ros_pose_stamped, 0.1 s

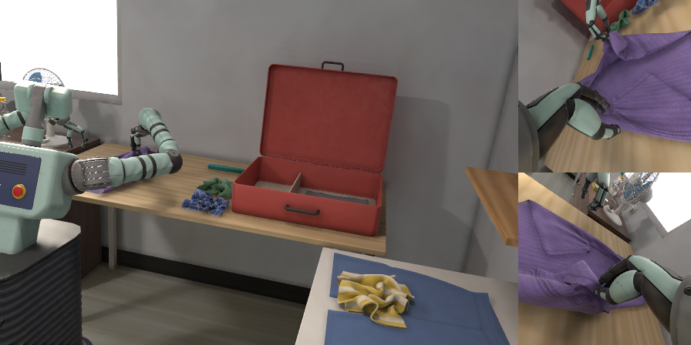R 642 -121 137, 0 0 -100, 58 82 0, 0, tips 13 35 103, 18 47 105, 3 48 104. L 616 157 132, 0 0 -100, -59 81 0, 33, tips 13 -17 105, 18 -62 106, 3 -62 105. Base. Camera -1209 -1099 748, 93 21 -31, 24 -97 8
right_pose: {position: {x: 0.6421, y: -0.1214, z: 0.1372}, orientation: {x: -0.302, y: -0.953, z: -0.001, w: 0.000}}
right_gripper: {position: 0.0002}
right_thumb: {thumb_x: 0.0128, thumb_y: 0.0347, thumb_z: 0.1031}
right_index: {index_x: 0.0178, index_y: 0.0467, index_z: 0.1047}
right_middle: {middle_x: 0.0025, middle_y: 0.0482, middle_z: 0.1044}
left_pose: {position: {x: 0.6164, y: 0.1575, z: 0.1324}, orientation: {x: -0.307, y: 0.952, z: 0.002, w: 0.001}}
left_gripper: {position: 0.0330}
left_thumb: {thumb_x: 0.0125, thumb_y: -0.0166, thumb_z: 0.1046}
left_index: {index_x: 0.0179, index_y: -0.0621, index_z: 0.1058}
left_middle: {middle_x: 0.0032, middle_y: -0.0623, middle_z: 0.1054}
base: {forward: 0.0000, left: 0.0000, turn_left: 0.000}

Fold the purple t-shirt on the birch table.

right_pose: {position: {x: 0.6432, y: -0.1234, z: 0.1448}, orientation: {x: -0.301, y: -0.953, z: -0.001, w: 0.000}}
right_gripper: {position: 0.0000}
right_thumb: {thumb_x: 0.0160, thumb_y: 0.0596, thumb_z: 0.0901}
right_index: {index_x: 0.0164, index_y: 0.0298, index_z: 0.0966}
right_middle: {middle_x: 0.0044, middle_y: 0.0402, middle_z: 0.1005}
left_pose: {position: {x: 0.6164, y: 0.1576, z: 0.1323}, orientation: {x: -0.307, y: 0.952, z: 0.002, w: 0.001}}
left_gripper: {position: 0.0328}
left_thumb: {thumb_x: 0.0127, thumb_y: -0.0166, thumb_z: 0.1046}
left_index: {index_x: 0.0179, index_y: -0.0622, index_z: 0.1057}
left_middle: {middle_x: 0.0032, middle_y: -0.0624, middle_z: 0.1054}
base: {forward: -0.0001, left: 0.0000, turn_left: 0.000}
